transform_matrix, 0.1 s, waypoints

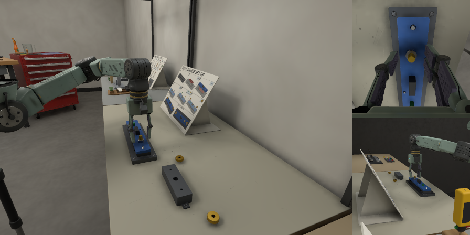R 642 -189 871, 0 0 -100, -99 16 0, 48. Camera 425 -815 1206, 47 80 -37, 86 -50 2
matrix: -0.164 -0.986 -0.003 0.642 -0.986 0.164 0.002 -0.189 -0.002 0.003 -1.000 0.871; gripper: 0.048

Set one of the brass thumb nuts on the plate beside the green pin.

matrix: -0.164 -0.986 -0.004 0.644 -0.986 0.164 0.002 -0.192 -0.001 0.005 -1.000 0.888
